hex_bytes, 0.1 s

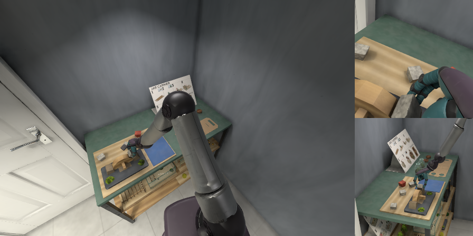R -289 741 431, -28 94 -19, -55 1 83, 35, tips 16 20 124, 24 70 125, 7 70 125, -10 43 56, -22 42 51. Camera 840, 0 71 71, 100 0 0

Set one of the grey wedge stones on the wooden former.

7FE80282D800800800C96800800800800800800800800800800800800800800800
